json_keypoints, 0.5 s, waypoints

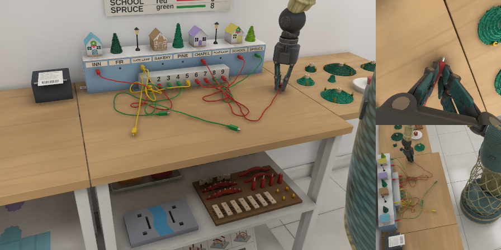R 443 -694 827, -1 1 -100, -100 -9 1, 11. Camera 226 452 1299, 40 -76 -51, -88 -48 2
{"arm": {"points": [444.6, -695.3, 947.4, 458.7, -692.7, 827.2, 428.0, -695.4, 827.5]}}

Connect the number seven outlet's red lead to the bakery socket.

{"arm": {"points": [482.4, -667.7, 1034.3, 490.3, -664.6, 914.2, 470.9, -669.6, 914.4]}}
